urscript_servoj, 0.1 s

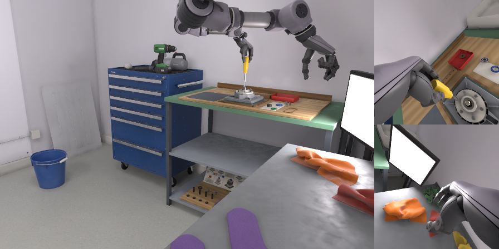R joints -21 28 114 11 -56 26, 380 -400 1120, 0 0 -100, 98 -18 0, 53, tips 15 13 124, 24 81 125, 5 81 126, -11 40 66, -27 38 59. L joints -8 27 99 7 -58 38, 440 458 1105, 1 -4 -100, -89 -46 1, 21, tips 15 -25 124, 22 -61 125, 5 -62 124, -12 -43 55, -28 -40 51. Torso joints 795. Base. Camera -215 -1330 1243, 15 95 -29, 99 -15 1
servoj([-0.3735, 0.4887, 1.9976, 0.1869, -0.9840, 0.4518]) # right
rq_move(115) # right
set_thumb([0.015, 0.013, 0.124]) # right
set_index([0.024, 0.081, 0.125]) # right
set_middle([0.005, 0.081, 0.126]) # right
set_ring([-0.011, 0.040, 0.066]) # right
set_little([-0.027, 0.038, 0.059]) # right
servoj([-0.1415, 0.4673, 1.7202, 0.1222, -1.0161, 0.6611]) # left
rq_move(199) # left
set_thumb([0.015, -0.025, 0.124]) # left
set_index([0.022, -0.061, 0.125]) # left
set_middle([0.005, -0.062, 0.124]) # left
set_ring([-0.012, -0.043, 0.055]) # left
set_little([-0.028, -0.040, 0.051]) # left
set_torso([0.795])
set_base([0.000, 0.000, 0.0000])

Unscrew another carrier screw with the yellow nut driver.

servoj([-0.3738, 0.4902, 1.9981, 0.1884, -0.9841, 0.4524]) # right
rq_move(114) # right
set_thumb([0.015, 0.012, 0.124]) # right
servoj([-0.0345, 0.2939, 1.6276, -0.2606, -1.2601, 1.1335]) # left
rq_move(237) # left
set_thumb([0.020, -0.064, 0.108]) # left
set_index([0.020, -0.042, 0.117]) # left
set_middle([0.005, -0.041, 0.113]) # left
set_little([-0.027, -0.040, 0.051]) # left
set_base([0.000, 0.000, -0.0001])
